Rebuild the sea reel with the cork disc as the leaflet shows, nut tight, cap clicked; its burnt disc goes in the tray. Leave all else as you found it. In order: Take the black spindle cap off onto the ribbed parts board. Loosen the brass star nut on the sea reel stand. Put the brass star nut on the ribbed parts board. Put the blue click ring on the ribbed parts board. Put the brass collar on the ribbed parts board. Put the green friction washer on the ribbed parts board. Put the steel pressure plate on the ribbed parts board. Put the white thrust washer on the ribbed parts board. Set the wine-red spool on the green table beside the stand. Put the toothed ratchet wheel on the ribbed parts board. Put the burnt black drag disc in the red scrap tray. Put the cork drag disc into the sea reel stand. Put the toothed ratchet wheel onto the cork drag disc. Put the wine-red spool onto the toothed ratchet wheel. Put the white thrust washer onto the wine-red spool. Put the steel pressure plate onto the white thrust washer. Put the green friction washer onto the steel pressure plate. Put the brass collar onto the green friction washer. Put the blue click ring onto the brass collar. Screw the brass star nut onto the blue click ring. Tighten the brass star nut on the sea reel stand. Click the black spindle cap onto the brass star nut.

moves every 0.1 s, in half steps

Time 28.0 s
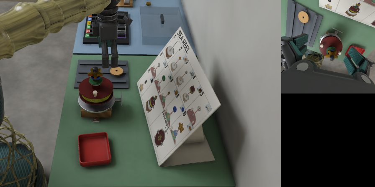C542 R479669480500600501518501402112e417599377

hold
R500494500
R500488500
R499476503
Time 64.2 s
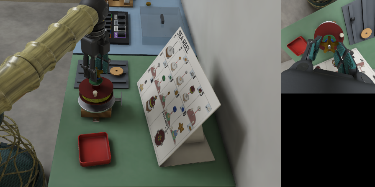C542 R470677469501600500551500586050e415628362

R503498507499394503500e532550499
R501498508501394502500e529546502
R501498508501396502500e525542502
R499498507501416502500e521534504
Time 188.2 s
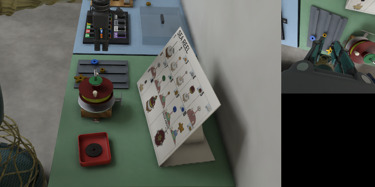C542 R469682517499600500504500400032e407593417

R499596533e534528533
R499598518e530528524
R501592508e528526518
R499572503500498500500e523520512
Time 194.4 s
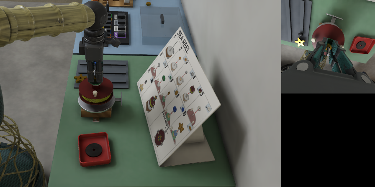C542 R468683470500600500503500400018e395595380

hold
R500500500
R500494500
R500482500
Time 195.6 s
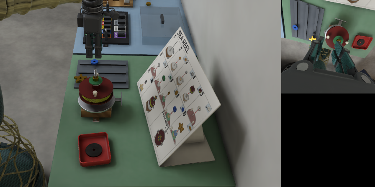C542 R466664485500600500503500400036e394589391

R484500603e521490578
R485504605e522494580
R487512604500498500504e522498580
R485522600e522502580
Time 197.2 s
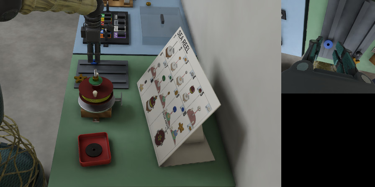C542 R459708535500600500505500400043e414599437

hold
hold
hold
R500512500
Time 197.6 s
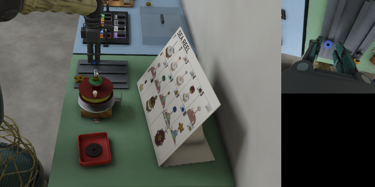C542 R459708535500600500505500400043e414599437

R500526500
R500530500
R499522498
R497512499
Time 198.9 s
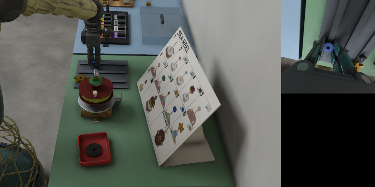C542 R459713535500600500505500400028e415600439

R500448500e488488483
R502426499e480478480
R501406497e475474478
R500400491e472474475
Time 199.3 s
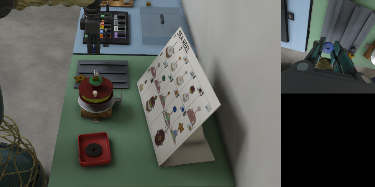C542 R459695534500600500505500400028e411596434

R502398479e468472468
R505404467e470474461
R508410453500502500500e472476451
R509422437e474482441
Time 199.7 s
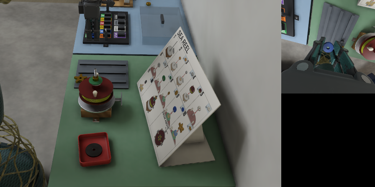C542 R461675526500600500504500400028e404590425

R511436421e475486432
R513452411e477490427
R515468404e478494425
R515482400498502501500e480500424
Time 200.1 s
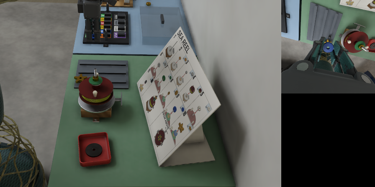C542 R463665506500600501504501400028e399587409

R514492398e481504423
R516496397e481508423
R517500399e480510424
R516502401e479512428
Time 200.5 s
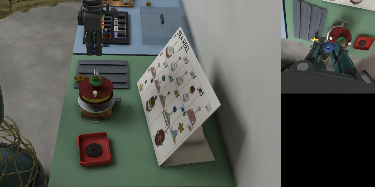C542 R467664483500600501503501400028e394589391

R512508414e482512438
R509516431e487514451
R505524461
R503526486
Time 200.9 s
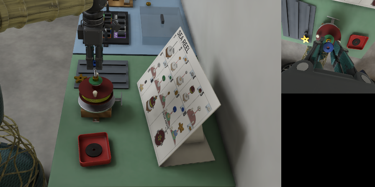C542 R468669470500600500503500400028e391592380

R502516499
hold
hold
hold
R498504501
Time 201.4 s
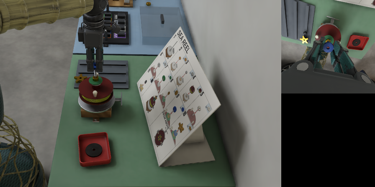C542 R469670470500600500503500400028e392592380

R497508499
R499510498
R500514500
R498518501
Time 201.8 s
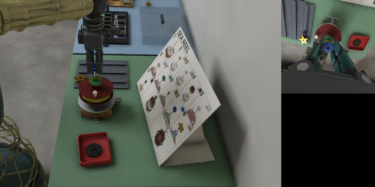C542 R468672470500600500503500400028e392593380

R498522501
R501528502e511510495
R501536502
R500530500
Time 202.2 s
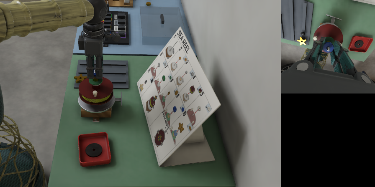C542 R468679470500600500503500400028e394594380

R500516500
R500506500
hold
hold
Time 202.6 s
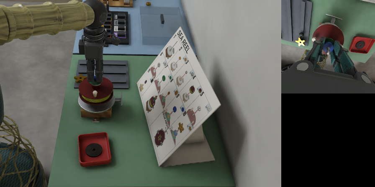C542 R468681470500600500503500400028e395595380

hold
R498498501500500500514
hold
hold
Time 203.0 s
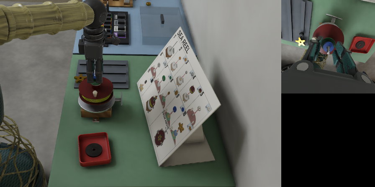C542 R468681470500600500503500400042e395595380

hold
R500494500
R500484500
R501464502
R501442502e487490499
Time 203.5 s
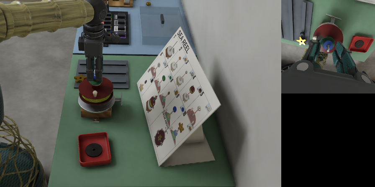C542 R468677470500600500503500400042e393594380

R495434509e486488504
R489440520e486484513
R478460540500500500508
R470482561
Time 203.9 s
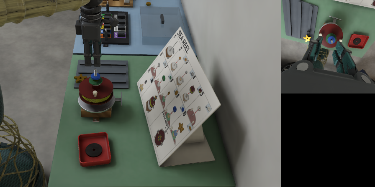C542 R466665475500600500503500400047e390590383

R463504575500498500511
R459518581e509488551
R457536582500500500506e515492550
R461552572e519496548
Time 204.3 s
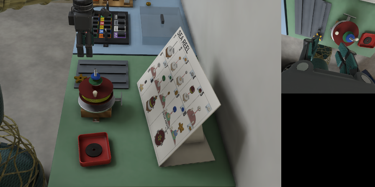C542 R457668492500600500504500400064e392587394

R467568560501498502500e524502544
R473582549e528508540
R483590536e531514535
R486594523502498499500e532518528
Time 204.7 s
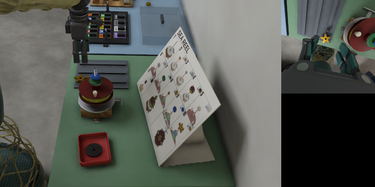C542 R452686503500600499505500400064e398588404

R490592513e532518523
R496586506e530518519
R499568503e524516516
R500544500e517512508
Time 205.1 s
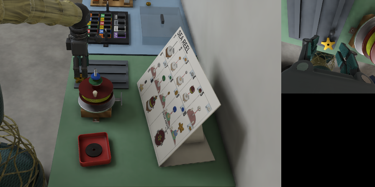C542 R451704505500600500506500400064e404592408

R498522501
hold
R500500500
hold
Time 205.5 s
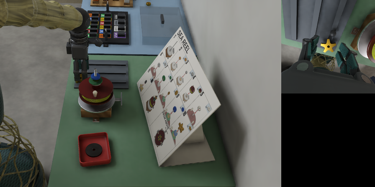C542 R450707505500600500506500400064e405593409

hold
R500506500
R500512500
R501520497
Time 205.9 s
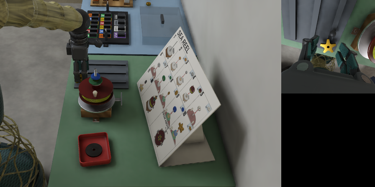C542 R450708505500600500506500400064e406593410

R501526497
R500522500
R500514500500500500476
hold
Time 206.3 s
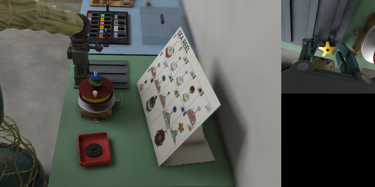C542 R451713504500600500505500400061e407594411

hold
hold
R498498501
R498488501
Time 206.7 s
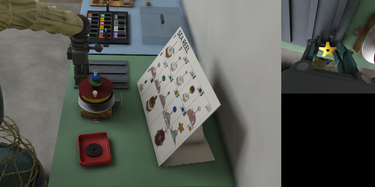C542 R450713504500600500506500400050e407594411

R500472500500496500500e496498486
R500446500500470500500e500508465
R502426499500438500500e506518449
R503416497500414500500e515530441
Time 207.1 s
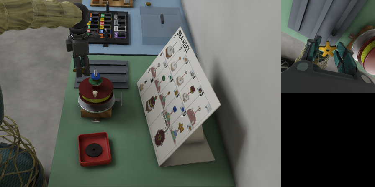C542 R451700504501600500537500407050e407595404

R503414497501398502500e524538439
R505420491499392503500e526544445
R507428486500394500500e527546451
R510434483500394500500e527548453
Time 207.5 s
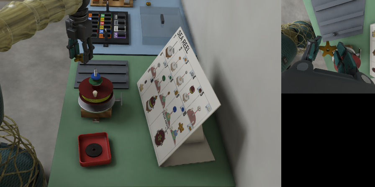C542 R452683502500600500593500463050e412604391

R512438477500394500500e527550457
R514448472498396501500e526550460
R516454467498398501500e525550463
R518458461501398502500e523550462
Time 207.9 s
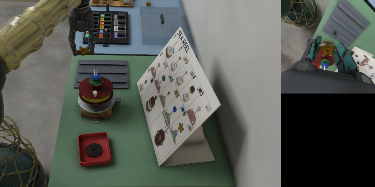C542 R455671495500600500592500540050e417615382

R522464455501402502500e518550461
R524470450500402500500e516552462
R527476447499402498500e515554460
R529480441500404500500e514554461
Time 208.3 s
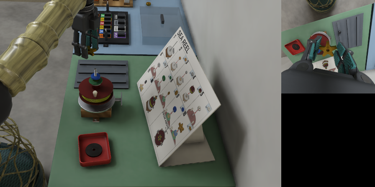C542 R460665483500600501540499591050e421627373

R531486436498404501500e513556459
R531494436498406501500e507550462
R524506450500416500500e486512467
R515516465500428500500e471480473
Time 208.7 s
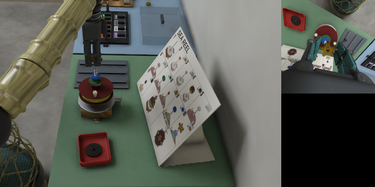C542 R466665471499600500475499597050e421636364

R507522482499446498500e482486484
R503526492499464498500e498510490
R503518497500482500500
hold
